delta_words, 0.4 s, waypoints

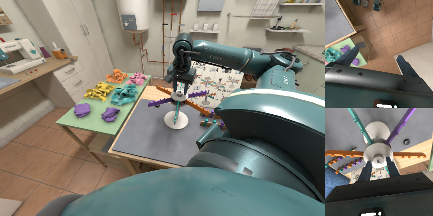R 87 305 437, 9 98 18, -90 0 44, 41. L -409 37 31, 0 100 0, -74 0 -67, 110. Base. Head -42 44. Camera 543, 0 69 72, 100 0 0

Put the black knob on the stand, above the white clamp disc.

R left 9 up 22 away 76 tipnear 7 cw 4 tipleft 6 open 2 L right 0 B500500500 E501500
